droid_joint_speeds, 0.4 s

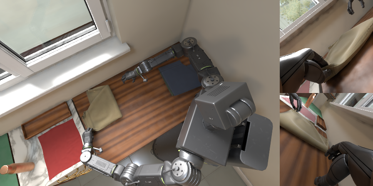R joints 68 58 -89 103 50 -27 30, 567 -183 86, 21 14 -97, 81 53 25, 57, tips 12 5 104, 18 74 105, 3 74 105, -10 74 102, -24 75 92. L joints 41 28 -25 44 108 -56 -87, 651 243 23, 31 -40 -86, -52 68 -51, 0, tips 13 -40 101, 16 -52 106, 3 -49 105, -11 -44 103, -23 -45 92. Torso joints 707. Base. Camera 241 202 1068, 20 -32 -93, -91 -42 -5

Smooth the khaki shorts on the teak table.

[0.00, 0.00, 0.00, 0.00, 0.00, 0.00, 0.00, 0.29, 0.000, 0.000, 0.000, 0.000, 0.000, 0.000, 0.000, 0.000, 0.000, 0.000, 0.000, 0.000, 0.000, 0.000, 0.000, 0.05, 0.11, -0.25, 0.13, -0.06, 0.09, 0.26, 0.80, -0.011, 0.093, 0.040, 0.001, -0.051, 0.019, -0.001, -0.030, 0.010, 0.000, -0.019, -0.001, -0.001, -0.018, -0.001, 0.000, 0.000, 0.000, 0.000]
